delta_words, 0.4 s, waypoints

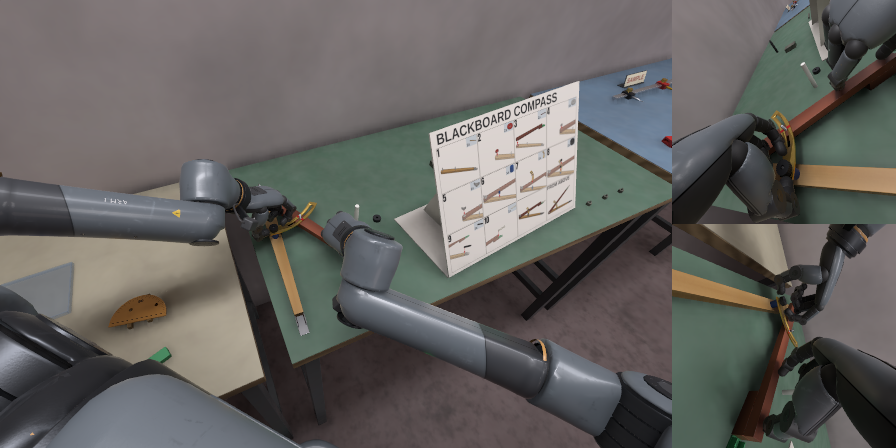R 33 521 401, 34 84 42, -69 -8 72, 35, tips 17 11 123, 27 82 125, 6 44 75, -13 40 67. L -140 534 457, -1 100 -1, -59 -1 -81, 16, tips 17 -24 108, 26 -69 109, 6 -43 74, -13 -41 67. Base. Head 25 49. Camera 571, 0 75 66, 100 0 0

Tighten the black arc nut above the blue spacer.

R right 3 down 12 away 1 tipnear 1 close 1t508502501i500500500m500501500r500500500 L left 3 away 2 tipaway 1 ccw 38 open 1t500501500i500500500m500500500r500500499 B500500500
